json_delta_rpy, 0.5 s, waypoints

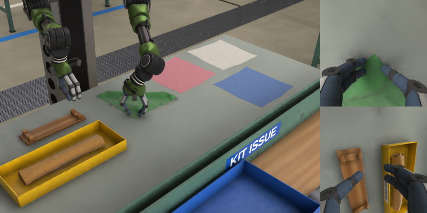R 349 -295 921, 47 0 -88, 88 -1 47, 39, tips 0 -29 146, 12 28 147, -12 28 146. L 478 -90 817, 0 0 -100, -71 -70 0, 28, tips 0 23 145, 12 -22 147, -12 -21 146. Base. Camera 1497 -982 1724, -59 60 -54, 71 71 2

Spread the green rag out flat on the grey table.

{"right": {"position": {"x": 0.0, "y": 0.1, "z": 0.0}, "thumb": {"thumb_x": 0.0, "thumb_y": 0.0, "thumb_z": -0.1}, "index": {"index_x": 0.0, "index_y": 0.1, "index_z": -0.1}, "middle": {"middle_x": 0.0, "middle_y": 0.1, "middle_z": -0.1}}, "left": {"position": {"x": -0.9, "y": 0.6, "z": -2.7}, "rotation": {"roll": 0.1, "pitch": 0.0, "yaw": -0.1}, "grip": 0.08, "thumb": {"thumb_x": 0.0, "thumb_y": -8.9, "thumb_z": 0.3}, "index": {"index_x": 0.0, "index_y": 9.8, "index_z": 0.0}, "middle": {"middle_x": 0.0, "middle_y": 8.2, "middle_z": 0.3}}}
